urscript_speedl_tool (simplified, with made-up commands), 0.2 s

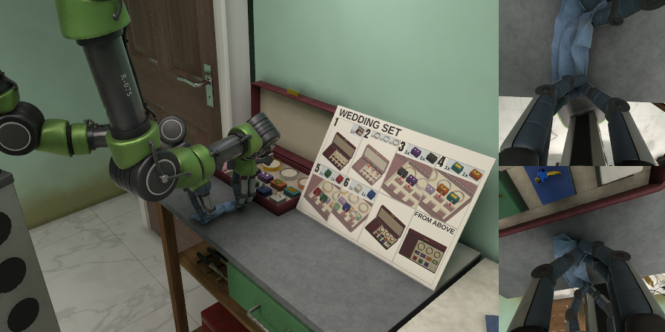R -50 682 1069, -12 99 -7, 48 0 -88, 0, tips 0 -6 146, 12 4 147, -12 6 148. L -137 682 1017, 13 98 15, 58 4 -82, 0, tips 0 3 145, 12 -2 146, -12 -9 146. Camera 1514, -2 47 88, 100 4 0

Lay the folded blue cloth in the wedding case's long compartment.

right: speedl(in_tool([-0.003, -0.012, -0.044, -0.01, 0.04, -0.06]), a=5)
right: rq_move(255)
right: set_thumb([0.000, -0.010, 0.005])
right: set_index([0.000, 0.005, 0.005])
right: set_middle([0.000, 0.005, 0.005])
left: speedl(in_tool([0.010, -0.005, -0.037, -0.06, -0.01, -0.01]), a=5)
left: rq_move(255)
left: set_thumb([0.000, 0.000, 0.000])
left: set_index([0.000, 0.000, 0.000])
left: set_middle([0.000, 0.000, 0.000])
